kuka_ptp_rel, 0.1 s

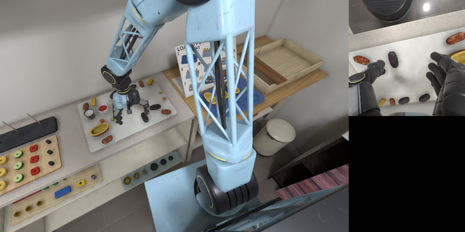R joints 0 22 28 124 -18 38 -44, 532 209 93, 1 -1 -100, 10 99 -1, 114, tips 0 -70 176, 30 68 178, 0 68 178, -30 68 178. Torso joints 481. Camera 8 179 762, 54 -20 -82, -35 -94 0

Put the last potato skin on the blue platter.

PTP_REL {A1 -2.08, A2 1.14, A3 0.48, A4 -1.82, A5 -0.88, A6 1.15, A7 0.15}
GRIP(115.1)
